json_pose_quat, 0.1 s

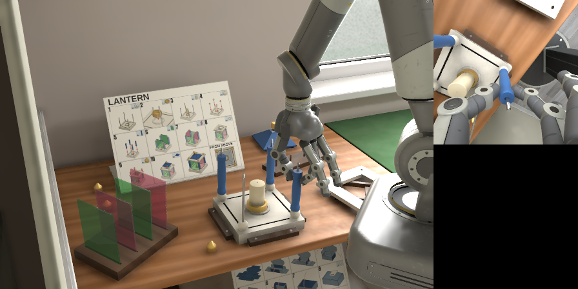R 362 -173 154, -6 3 -100, -98 20 7, 16, tips 0 -20 176, 30 94 177, 0 19 178, -30 94 177. Base. Camera 22 922 793, 41 -80 -44, -89 -45 -1
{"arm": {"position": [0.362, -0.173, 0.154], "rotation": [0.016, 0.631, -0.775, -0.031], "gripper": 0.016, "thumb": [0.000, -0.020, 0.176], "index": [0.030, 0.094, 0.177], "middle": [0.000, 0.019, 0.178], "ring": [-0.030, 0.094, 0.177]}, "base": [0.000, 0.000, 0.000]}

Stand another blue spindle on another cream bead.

{"arm": {"gripper": 0.023, "thumb": [0.000, -0.025, 0.176], "middle": [0.000, 0.023, 0.178]}}
